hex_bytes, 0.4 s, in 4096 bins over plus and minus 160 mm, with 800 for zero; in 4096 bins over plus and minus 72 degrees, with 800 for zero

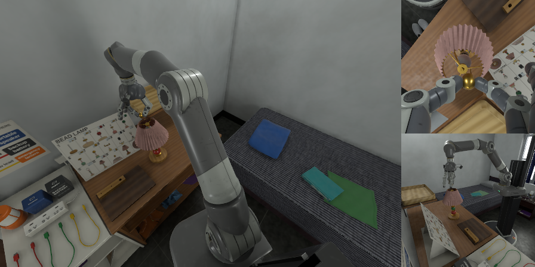R -313 494 611, 0 100 0, -100 0 0, 15, tips 0 -20 176, 30 96 176, 0 19 178, -30 94 176. Base. Camera 1649, 0 73 69, 100 0 0

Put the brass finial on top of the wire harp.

74377F92D7FC7F7717FF0800800800800800800800800800800800800800800800
